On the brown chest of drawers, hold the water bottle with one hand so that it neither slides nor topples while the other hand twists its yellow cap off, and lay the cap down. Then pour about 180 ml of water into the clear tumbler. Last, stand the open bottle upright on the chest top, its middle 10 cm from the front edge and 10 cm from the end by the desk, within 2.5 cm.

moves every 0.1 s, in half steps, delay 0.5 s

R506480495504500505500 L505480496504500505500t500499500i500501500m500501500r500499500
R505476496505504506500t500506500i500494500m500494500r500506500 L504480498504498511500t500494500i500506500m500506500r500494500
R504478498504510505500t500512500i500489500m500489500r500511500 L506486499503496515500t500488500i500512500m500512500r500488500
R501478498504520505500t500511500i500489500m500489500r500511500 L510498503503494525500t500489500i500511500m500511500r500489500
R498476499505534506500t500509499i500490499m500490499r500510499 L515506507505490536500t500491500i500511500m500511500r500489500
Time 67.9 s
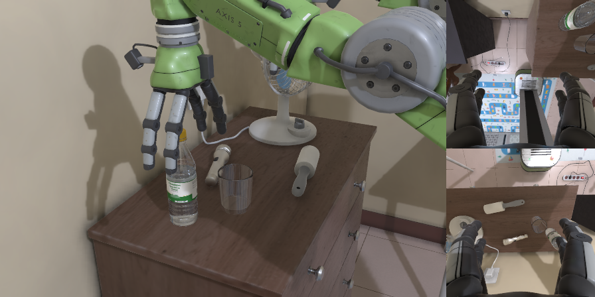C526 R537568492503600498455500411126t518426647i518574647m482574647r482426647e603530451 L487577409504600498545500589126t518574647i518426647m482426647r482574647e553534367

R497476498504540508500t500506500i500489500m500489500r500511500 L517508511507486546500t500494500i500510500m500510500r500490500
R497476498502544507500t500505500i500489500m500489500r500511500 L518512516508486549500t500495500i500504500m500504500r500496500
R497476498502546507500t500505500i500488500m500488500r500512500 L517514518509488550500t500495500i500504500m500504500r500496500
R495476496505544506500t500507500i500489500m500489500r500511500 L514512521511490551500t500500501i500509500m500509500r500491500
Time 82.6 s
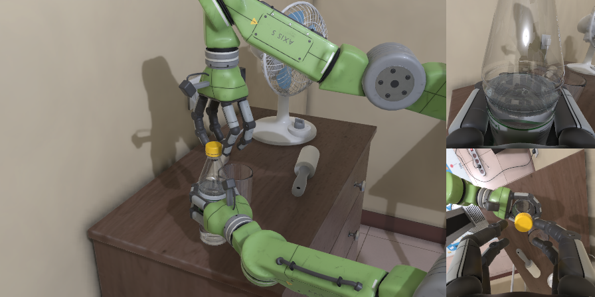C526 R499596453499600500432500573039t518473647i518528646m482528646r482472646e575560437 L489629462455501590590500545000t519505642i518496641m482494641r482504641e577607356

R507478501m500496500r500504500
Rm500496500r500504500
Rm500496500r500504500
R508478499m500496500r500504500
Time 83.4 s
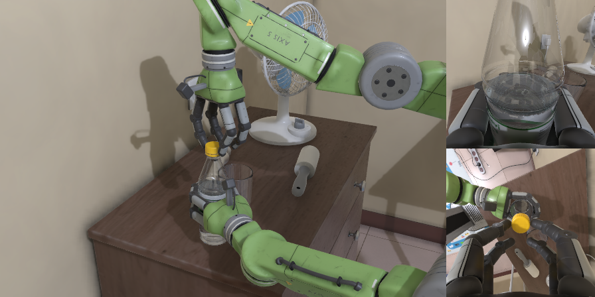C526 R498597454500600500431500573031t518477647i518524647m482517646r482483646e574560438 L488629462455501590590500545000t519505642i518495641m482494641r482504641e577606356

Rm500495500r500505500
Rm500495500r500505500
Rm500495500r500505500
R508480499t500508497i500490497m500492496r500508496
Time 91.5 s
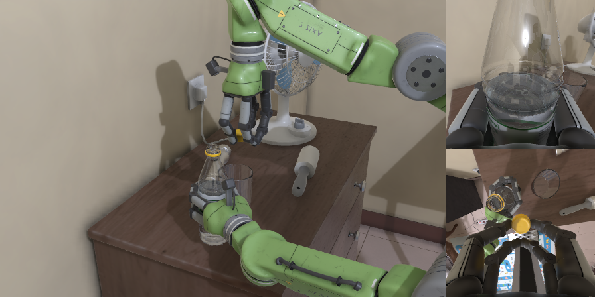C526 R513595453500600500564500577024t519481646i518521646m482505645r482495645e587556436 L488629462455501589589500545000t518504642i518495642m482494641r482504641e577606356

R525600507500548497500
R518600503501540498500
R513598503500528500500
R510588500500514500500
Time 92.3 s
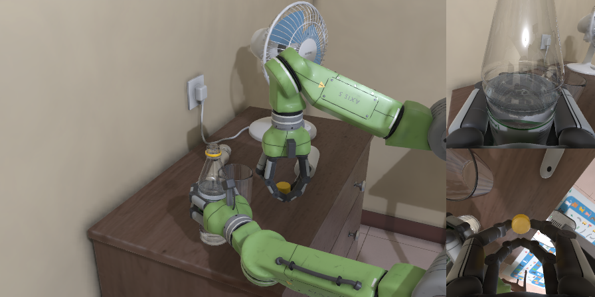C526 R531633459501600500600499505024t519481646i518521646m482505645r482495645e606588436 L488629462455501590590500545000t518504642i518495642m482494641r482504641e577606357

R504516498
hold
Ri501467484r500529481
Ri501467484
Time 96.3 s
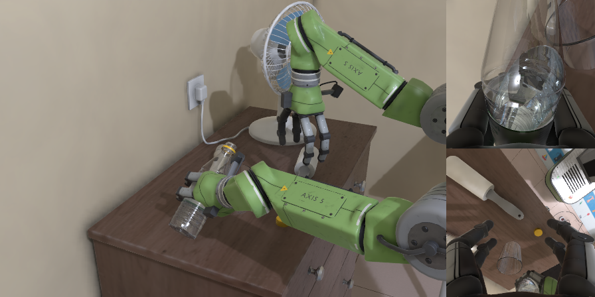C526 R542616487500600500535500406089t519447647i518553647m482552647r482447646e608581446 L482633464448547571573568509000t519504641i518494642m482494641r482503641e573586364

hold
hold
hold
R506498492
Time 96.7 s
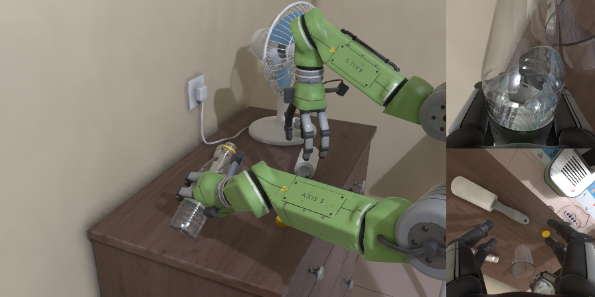C526 R545616491500600500523500403089t519447647i518553647m482552647r482447646e609581449 L482633464448547571573568509000t519504641i518494642m482494641r482503641e573586364

R507496491
hold
hold
hold
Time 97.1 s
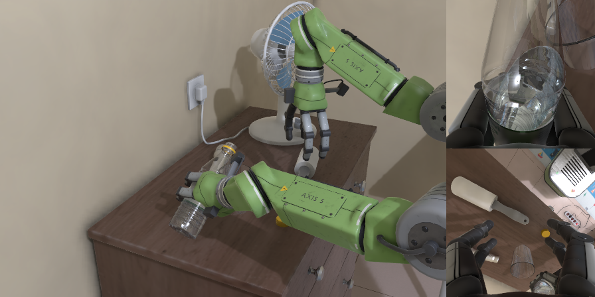C526 R545616491500600500523500403089t519447647i518553647m482552647r482447646e609581449 L482633464448547571573568509000t519504641i518494642m482494641r482503641e573586364

L494510485484500508500e466502527
L484518475471500515500e464506530
L485518473468498518500
L492510478468498518500
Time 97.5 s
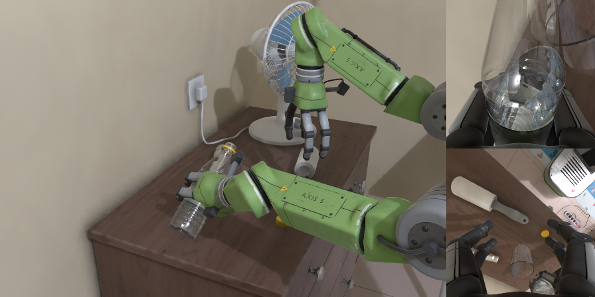C526 R545615491500600500523500403089t519447647i518553647m482552647r482447646e609580448 L482633464448547571573568509000t519504641i518494642m482494641r482503641e573586364

L498496483469500517500
R508500493 L501482486473500515500
L503478490480500512500t500476485i500536473m500534476r500466475
L503480490484500511500
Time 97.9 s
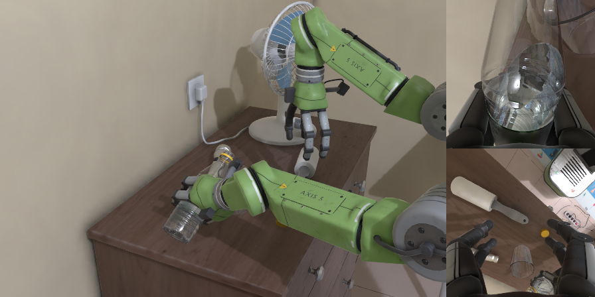C526 R545615491500600500523500403089t519447647i518553647m482552647r482447646e609580448 L478637460443553563566575497000t519504641i518494642m482494641r482503641e572587365

L503486492488498506500
L505490494492498504500t500474483i500534475
L505492494493500502500
L505494494493500502500
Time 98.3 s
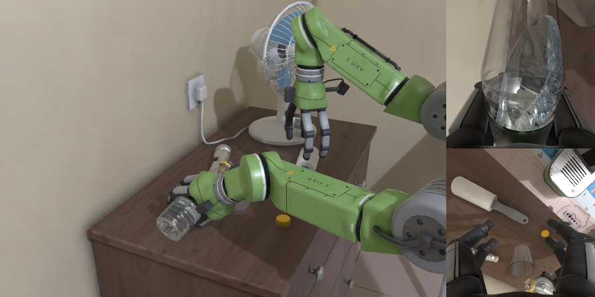C526 R545615490500600500523500403089t519447647i518553647m482552647r482447646e610580448 L477634458436557552557580482000t519505642i518495642m482494641r482504641e573585366

L506494495496500502500
L506498495496500502500
L505498494
L505496494499500502500
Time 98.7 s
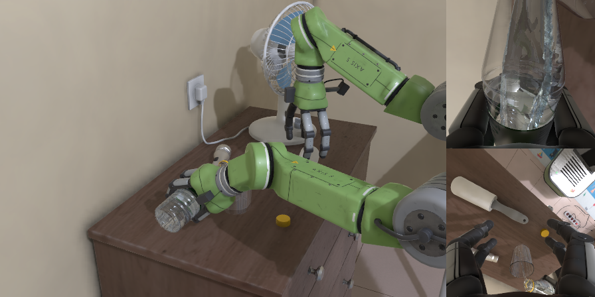C526 R545615490500600500523500403089t519447647i518553647m482552647r482447646e609580448 L476632457434558548554581478000t519506643i518496641m482494641r482504641e573585367

L506496495497500500500
L506496495496500502500
hold
hold
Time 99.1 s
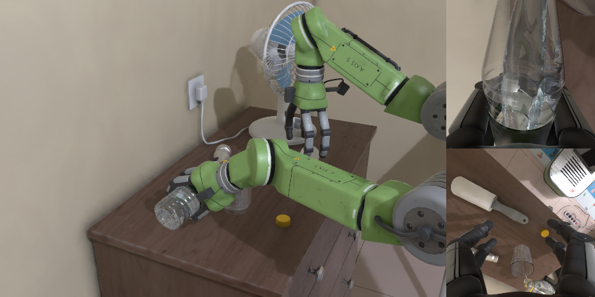C526 R545615490500600500523500403089t519447647i518553647m482552647r482447646e609580448 L476631457433558546553581475000t519506643i518496641m482494641r482504641e573584368

L506498495497500500500
hold
L506498495
L506498495
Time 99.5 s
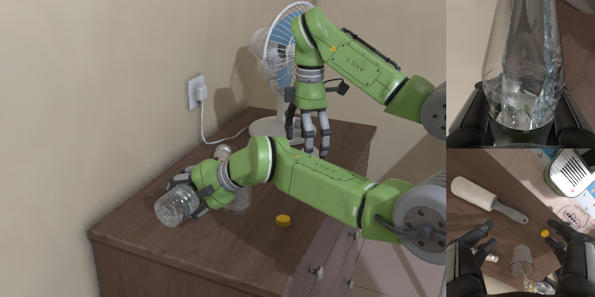C526 R545615490500600500523500403089t519447647i518553647m482552647r482447646e609580448 L476630457432558545551582473000t519506643i518496641m482494641r482504641e574584368

L505498494497500500500
L505498494
hold
L506498495499500502500
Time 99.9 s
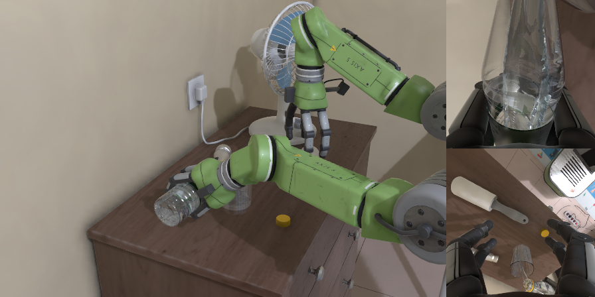C526 R545615490500600500523500403089t519447647i518553647m482552647r482447646e609580448 L476630457432558545551581473000t519506643i518496641m482494641r482504641e574584368

hold
hold
L506498495497500500500
hold
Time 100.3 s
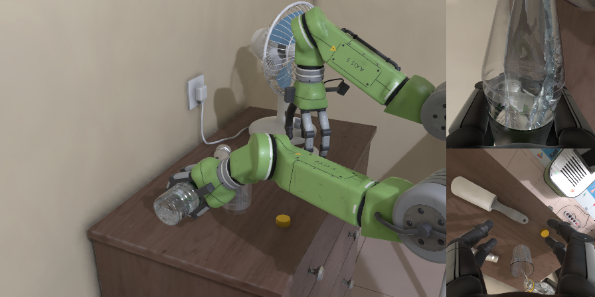C526 R545615490500600500523500403089t519447647i518553647m482552647r482447646e609580448 L476629456432558544551581472000t519506643i518496641m482494641r482504641e574584368

hold
hold
L506498495499500502500
hold
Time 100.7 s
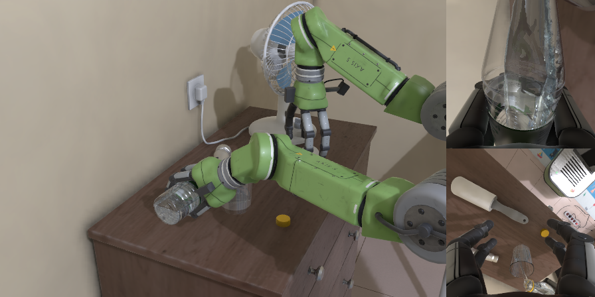C526 R545615490500600500523500403089t519447647i518553647m482552647r482447646e609580448 L476629456431558544550582471000t519506643i518496641m482494641r482504641e574584368

L505498496497500500500
hold
hold
L505498494
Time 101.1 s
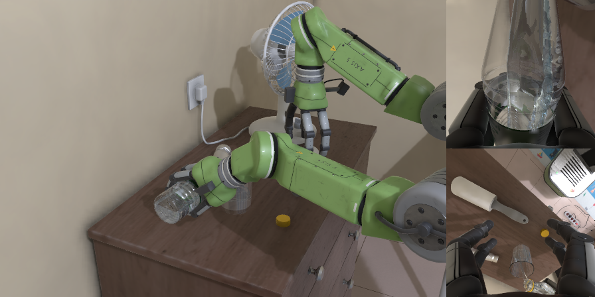C526 R545615490500600500523500403089t519447647i518553647m482552647r482447646e609580448 L476629456430558543549582470000t519506643i518496641m482494641r482504641e574584368

L505498494499500502500
hold
hold
hold
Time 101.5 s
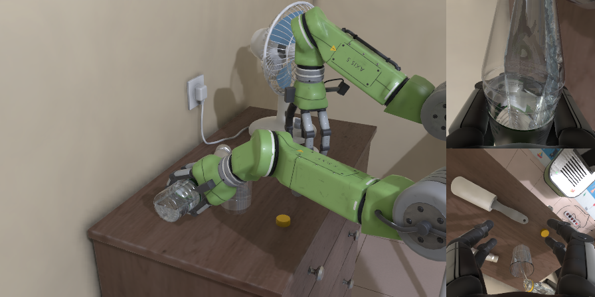C526 R545615490500600500523500403089t519447647i518553647m482552647r482447646e609580448 L476628457430558542549581469000t519506643i518496641m482494641r482504641e574583369

hold
hold
L508502493
hold
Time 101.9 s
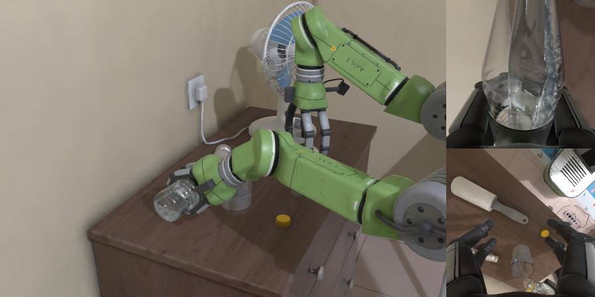C526 R545615490500600500523500403089t519447647i518553647m482552647r482447646e609580448 L476628456430558542548582469000t519506643i518496641m482494641r482504641e574583369

L506500495
hold
hold
hold
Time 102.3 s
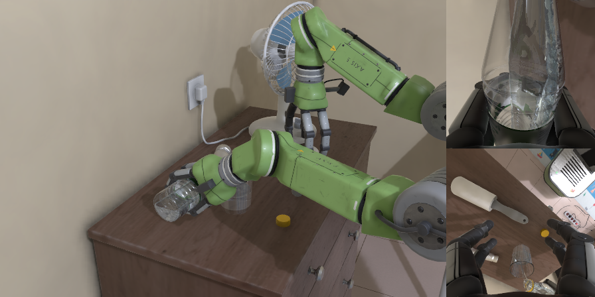C526 R545615490500600500523500403089t519447647i518553647m482552647r482447646e609580448 L476628456430558542548582469000t519506643i518496641m482494641r482504641e574583369

hold
L506500495500502500500
Le473504522
L505500494
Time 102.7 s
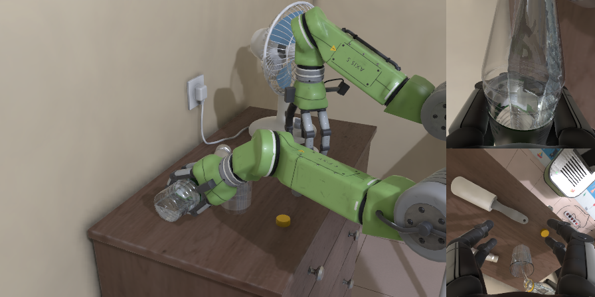C526 R545615490500600500523500403089t519447647i518553647m482552647r482447646e609580448 L476628456430558542548582469000t519506643i518496641m482494641r482504641e574583368

hold
hold
hold
L506500495
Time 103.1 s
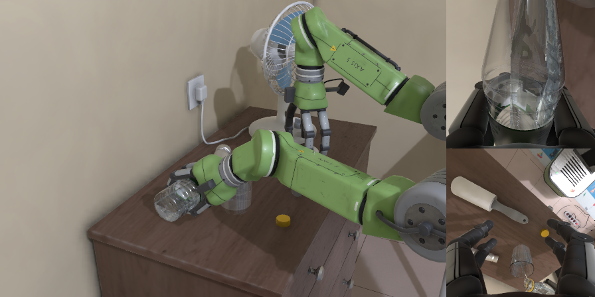C526 R545615490500600500523500403089t519447647i518553647m482552647r482447646e609580448 L476628456430557543548582468000t519506643i518496641m482494641r482504641e574584368

hold
hold
hold
L505500496
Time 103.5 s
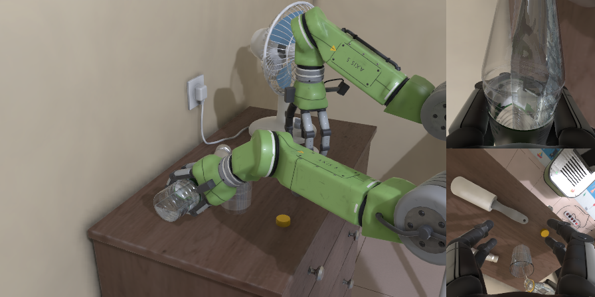C526 R545615490500600500523500403089t519447647i518553647m482552647r482447646e609580448 L476628456430557543548582469000t519506643i518496641m482494641r482504641e574584368

hold
hold
L506500495
hold
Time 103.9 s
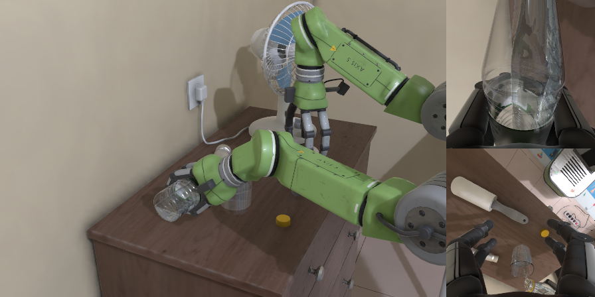C526 R545615490500600500523500403089t519447647i518553647m482552647r482447646e609580448 L476628456430557543548582469000t519506643i518496641m482494641r482504641e574584368

hold
hold
L504500495
L504500495499498502500
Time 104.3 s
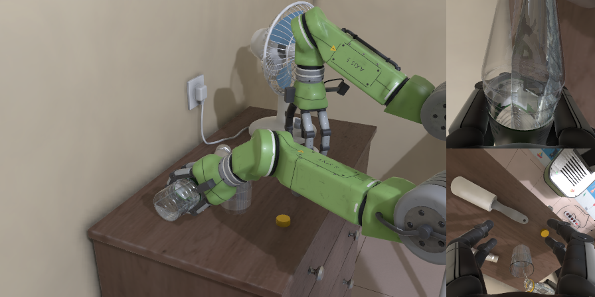C526 R545615490500600500523500403089t519447647i518553647m482552647r482447646e609580448 L476628456430557543548582468000t519506643i518496641m482494641r482504641e574584368

hold
hold
hold
hold
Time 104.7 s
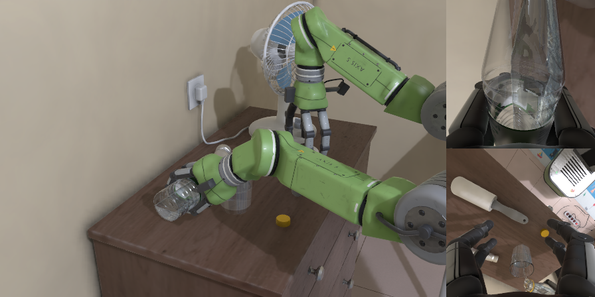C526 R545615490500600500523500403089t519447647i518553647m482552647r482447646e609580448 L476628456430557543548582469000t519506643i518496641m482494641r482504641e574584368

hold
L505500494498500499500
L506498492497502500500
L506496495
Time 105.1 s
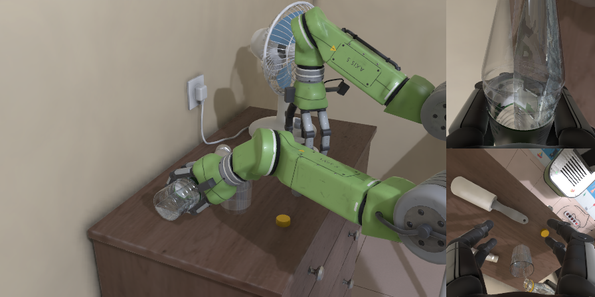C526 R545615490500600500523500403089t519447647i518553647m482552647r482447646e609580448 L476628456429557542548582469000t519506643i518496641m482494641r482504641e574584369

hold
L506500495497500500500
L505500494
hold
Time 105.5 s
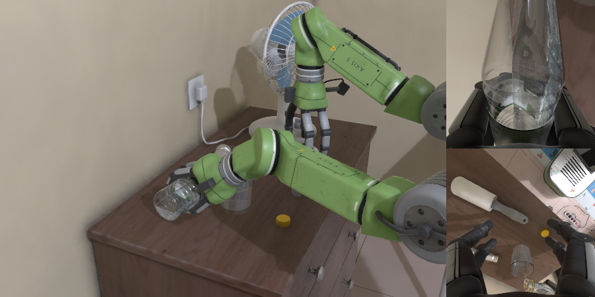C526 R545615490500600500523500403089t519447647i518553647m482552647r482447646e609580448 L476627456429558541547582467000t519506643i518496641m482494641r482504641e574584368

hold
L506500495
L506498495499500502500
hold
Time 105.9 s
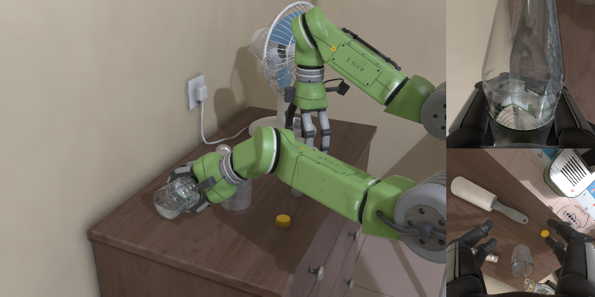C526 R545615490500600500523500403089t519447647i518553647m482552647r482447646e609580448 L476627456429558541547581466000t519506643i518496641m482494641r482504641e574584369

hold
hold
hold
L505512496509500495500
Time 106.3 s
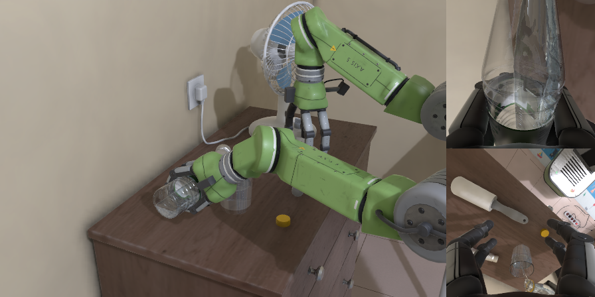C526 R545615490500600500523500403089t519447647i518553647m482552647r482447646e609580448 L476627456429558541547582466000t519506643i518496641m482494641r482504641e574584369

L507524498519500489500
L508530496521500486500
L508530499524500486500
L507530501524500486500
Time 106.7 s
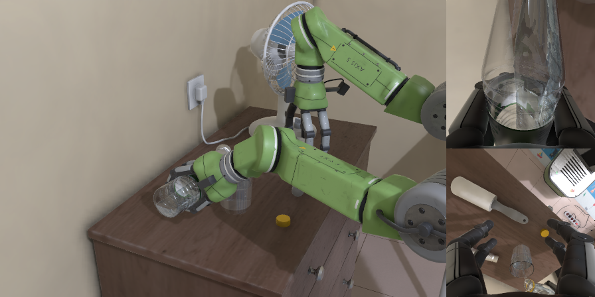C526 R545615490500600500523500403089t519447647i518553647m482552647r482447646e609580448 L476626456429557540546582466000t519506643i518496641m482494641r482504641e574584369

L510528500524500486500
L515512497525502484500
L519496489526502482500
L523486487528500484500
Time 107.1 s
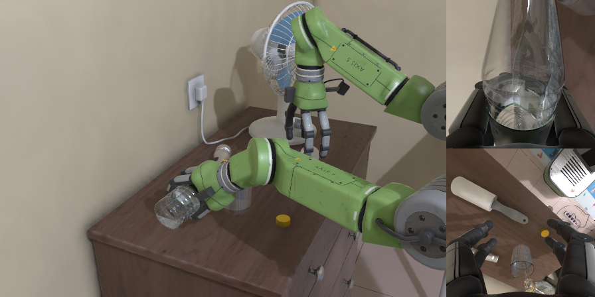C526 R545615490500600500523500403089t519447647i518553647m482552647r482447646e609580448 L476632457434557549554581479000t519506643i518496641m482494641r482504641e574586367

L525490487528500484500
L526490490528500484500
L526488492529500482500
L528490494529502482500
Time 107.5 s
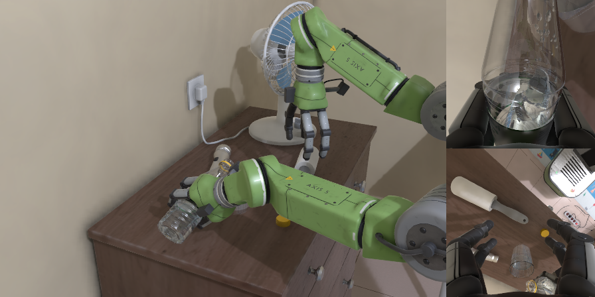C526 R545615491500600500523500403089t519447647i518553647m482552647r482447646e609580448 L478635458440555559563577492000t519506643i518496641m482494641r482504641e573587365

L529488492528502484500
L531488493528500484500
L532488494529500482500
L532488494528500484500
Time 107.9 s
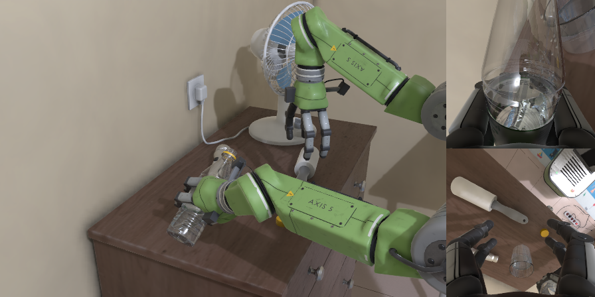C526 R545615490500600500523500403089t519447647i518553647m482552647r482447646e609580448 L483632456448547571574567510000t519506643i518496641m482494641r482504641e577590358

L532488494528500484500
L532492497529500482500
L532492497529500482500
L531492496528502484500
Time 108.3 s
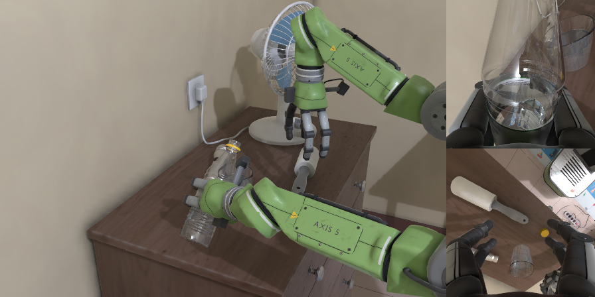C526 R545615490500600500523500403089t519447647i518553647m482552647r482447646e609580448 L489629456454537580582552523000t519506643i518496641m482494641r482504641e580594353

L530494498528502484500
L528496499528500484500
L530498498528500484500
L527498498529500482500
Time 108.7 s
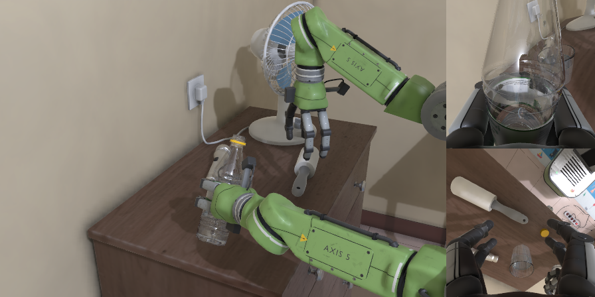C526 R545615490500600500523500403089t519447647i518553647m482552647r482447646e609580448 L495626456457525587588535533000t519506643i518496641m482494641r482504641e584599350

L527500498528500484500
L531506499521500489500
L534512499513500493500
L527520498
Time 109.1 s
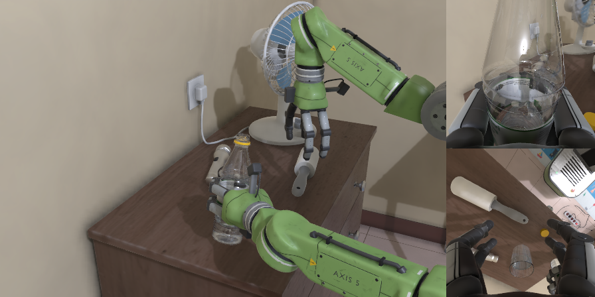C526 R545615490500600500523500403089t519447647i518553647m482552647r482447646e609580448 L500624456460512591591515538000t519506643i518496641m482494641r482504641e588605347

L514526498
L507522498502502501500
L504514498
L504506498
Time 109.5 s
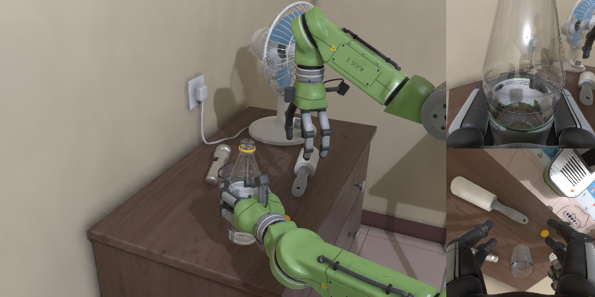C526 R545615490500600500523500403089t519447647i518553647m482552647r482447646e609580448 L505625456460502592592501540000t519506643i518496641m482494641r482504641e590610346

hold
hold
hold
hold
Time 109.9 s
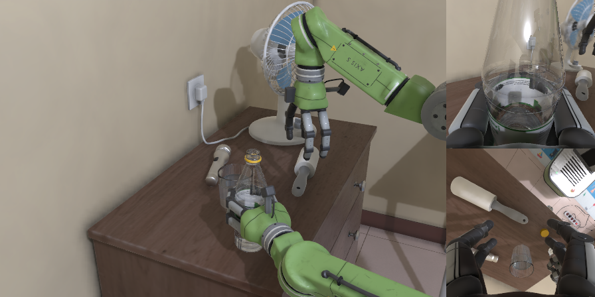C526 R545615490500600500523500403089t519447647i518553647m482552647r482447646e609580448 L507629456461500592592499539000t519506643i518496641m482494641r482504641e592614345

hold
hold
hold
hold
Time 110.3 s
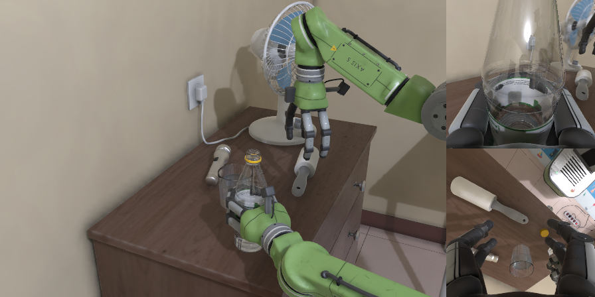C526 R545615490500600500523500403089t519447647i518553647m482552647r482447646e609580448 L507629456461500592592500539000t519506643i518496641m482494641r482504641e591614345

hold
hold
hold
hold
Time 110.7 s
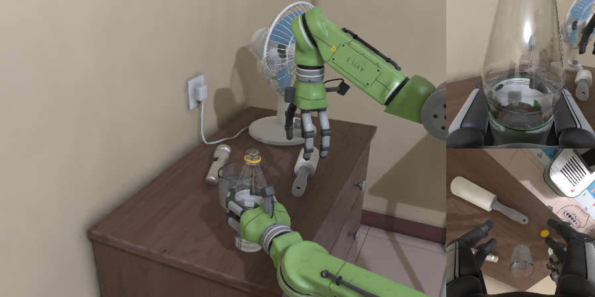C526 R545615490500600500523500403089t519447647i518553647m482552647r482447646e609580448 L507629456461500592592500539000t519506643i518496641m482494641r482504641e591614345

hold
hold
hold
hold
